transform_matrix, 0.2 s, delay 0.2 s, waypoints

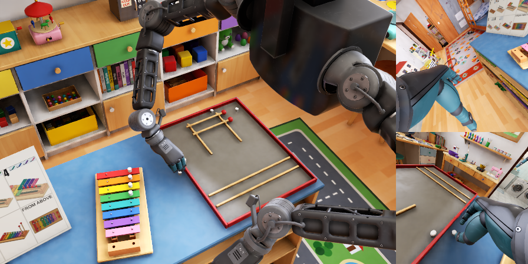R 295 -187 51, -19 -2 -98, -26 97 3, 12, tips 15 28 124, 15 66 126, 6 43 74, -10 40 66. L 429 319 239, 0 0 -100, -100 0 0, 96, tips 15 12 123, 21 -106 124, 4 -106 125, -13 -107 122. Camera 716 664 1171, -36 -61 -71, -86 50 1
right matrix: -0.947 -0.258 -0.193 0.295 -0.259 0.966 -0.019 -0.187 0.191 0.032 -0.981 0.051; gripper: 0.012; thumb: 0.015 0.028 0.124; index: 0.015 0.066 0.126; middle: 0.006 0.043 0.074; ring: -0.010 0.040 0.066
left matrix: 0.001 -1.000 -0.001 0.429 -1.000 -0.001 0.001 0.319 -0.001 0.001 -1.000 0.239; gripper: 0.096; thumb: 0.015 0.012 0.123; index: 0.021 -0.106 0.124; middle: 0.004 -0.106 0.125; ring: -0.013 -0.107 0.122

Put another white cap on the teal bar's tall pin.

right matrix: -0.947 -0.257 -0.191 0.295 -0.258 0.966 -0.021 -0.187 0.190 0.030 -0.981 0.049; index: 0.015 0.065 0.126; ring: -0.010 0.040 0.065
left matrix: 0.000 -1.000 -0.001 0.429 -1.000 0.000 0.001 0.319 -0.001 0.001 -1.000 0.239
